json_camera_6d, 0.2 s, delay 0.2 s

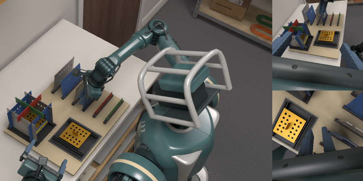R -217 34 1568, -50 56 66, -21 -82 54, 20. L -283 204 1267, 10 -47 88, 80 56 21, 110. Base. Camera 1416, 13 -62 -78
{"right": {"position": [-0.217, 0.034, 1.568], "rotation": [-0.838, -0.137, -0.528, -0.206, -0.817, 0.539], "gripper": 0.020}, "left": {"position": [-0.283, 0.204, 1.267], "rotation": [0.593, -0.679, -0.432, 0.799, 0.565, 0.208], "gripper": 0.110}, "base": [0.000, 0.000, 0.000]}

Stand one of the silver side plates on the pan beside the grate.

{"right": {"position": [-0.210, -0.011, 1.581], "rotation": [-0.733, 0.086, -0.674, -0.482, -0.765, 0.427], "gripper": 0.020}, "left": {"position": [-0.283, 0.204, 1.267], "rotation": [0.593, -0.679, -0.432, 0.799, 0.565, 0.208], "gripper": 0.110}, "base": [0.000, 0.000, 0.000]}
